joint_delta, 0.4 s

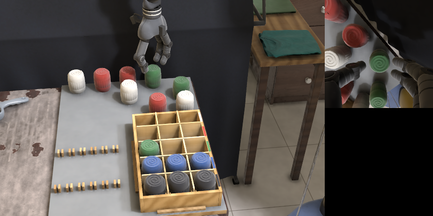R joints 46 105 -103 112 -34 -9 -85, 229 -763 113, 1 -1 -100, -100 5 -1, 56, tips 0 -40 176, 15 39 178, -15 39 178. Torso joints 905. Camera 1306 68 972, -64 -47 -61, -59 81 -1

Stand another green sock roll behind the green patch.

R493482491487513494502490t500504500i500496500m500495500
